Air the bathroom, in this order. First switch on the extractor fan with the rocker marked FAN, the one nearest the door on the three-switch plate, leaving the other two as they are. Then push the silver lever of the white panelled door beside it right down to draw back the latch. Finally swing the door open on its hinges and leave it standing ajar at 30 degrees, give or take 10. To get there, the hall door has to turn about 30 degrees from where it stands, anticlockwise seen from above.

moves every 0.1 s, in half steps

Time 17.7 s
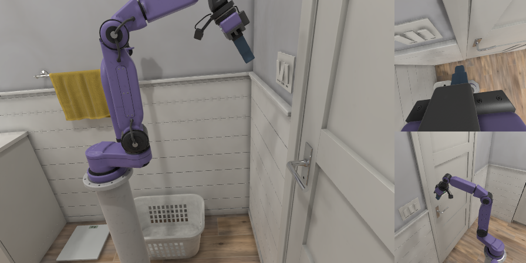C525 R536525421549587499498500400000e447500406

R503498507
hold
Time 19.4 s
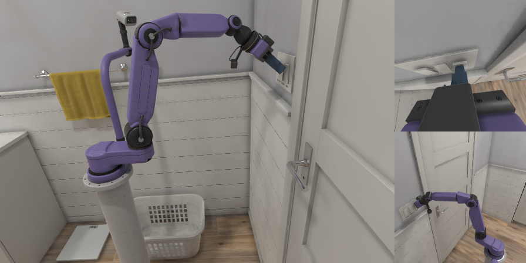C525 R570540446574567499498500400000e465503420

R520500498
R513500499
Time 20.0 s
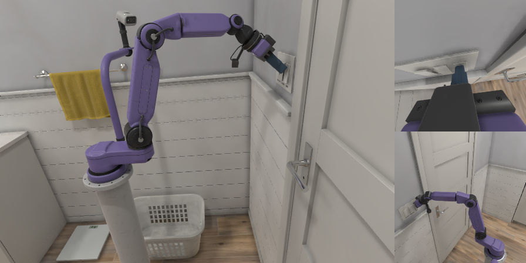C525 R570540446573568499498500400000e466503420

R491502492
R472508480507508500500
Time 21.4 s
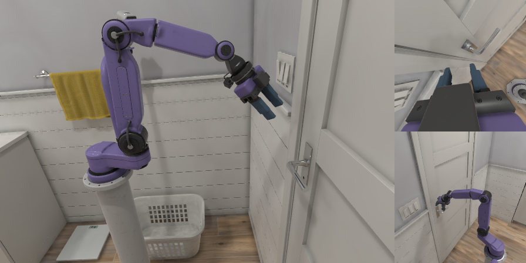C525 R551562402562578493440542432046e450500403

R496542431523528505500
R498544432522528507500
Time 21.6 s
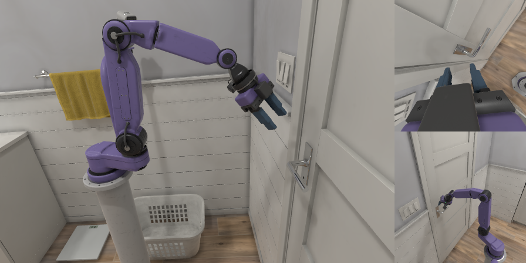C525 R551566395560580493432546443046e452500401

R501548432522528507500
R506550435523528505500
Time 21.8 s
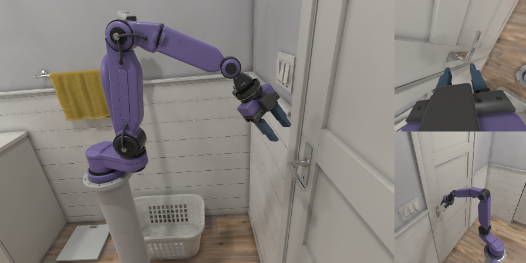C525 R551572387557582494426549454046e455501398

R506552438523528505500
R510554443523528505500
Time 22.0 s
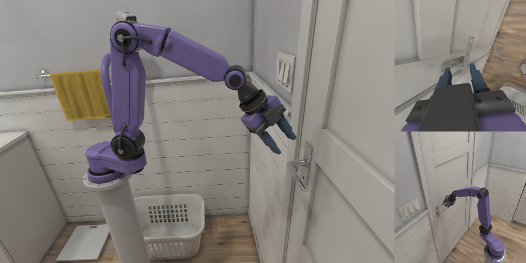C525 R552578380555583495420551467046e459502394

R513558446523528505500
R518562452522528507500
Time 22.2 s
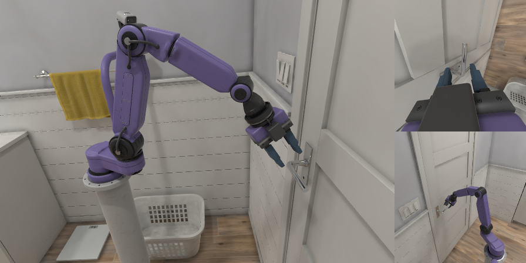C525 R554584375553585497417552481046e464504391

R523564460522528507500
R525560471518524505500
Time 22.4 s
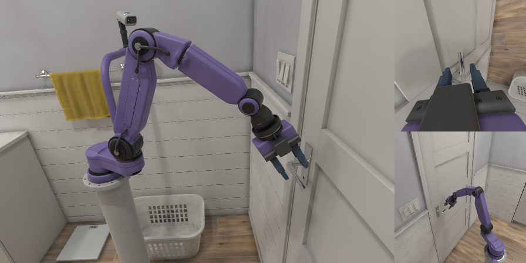C525 R556592371551586499414550494046e470506387

R526556481512518503500
R527552491
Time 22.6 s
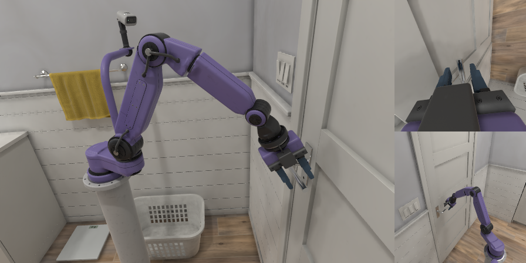C525 R559596369550587499413550500046e476510385

R524546499503502499500
R521534501
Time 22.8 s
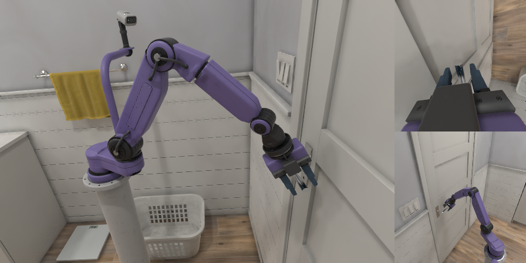C525 R562602369550587500413550501046e480512384

R513524501
R508512503
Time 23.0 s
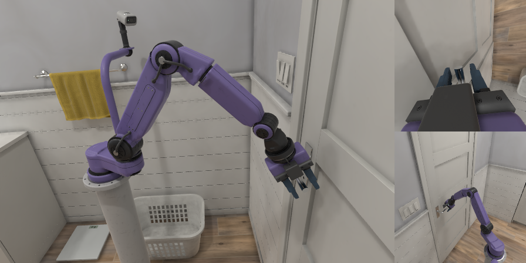C525 R563604369550587500413550501046e483514383

hold
hold
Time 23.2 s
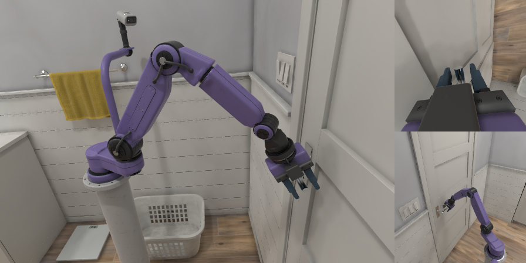C525 R563605369550587500413550501046e483514383

hold
hold
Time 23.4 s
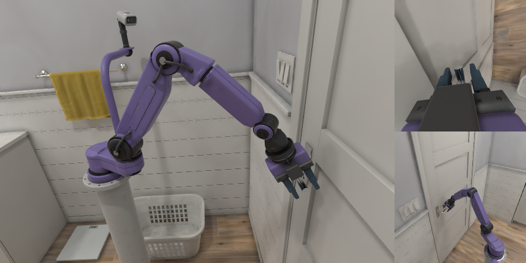C525 R563605369550587500413550501046e483514383

hold
hold
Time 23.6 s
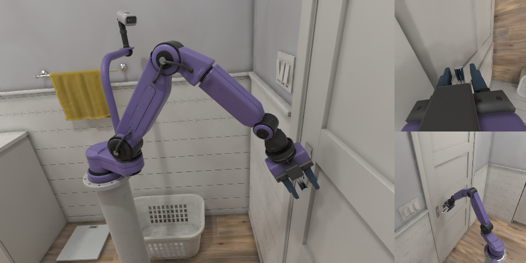C525 R563605369550587500413550501046e483514383

hold
hold
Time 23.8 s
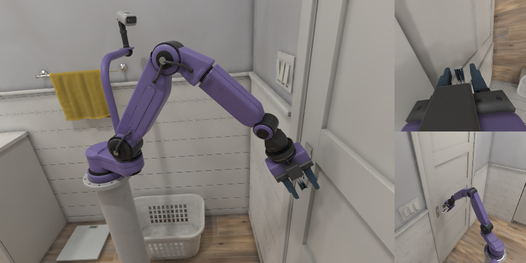C525 R563605369550587500413550501046e483514383

hold
hold
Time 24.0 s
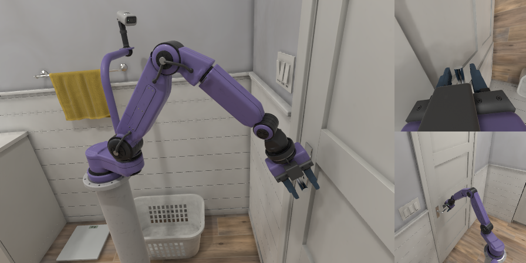C525 R563605369550587500413550501046e483514383

hold
R498500499
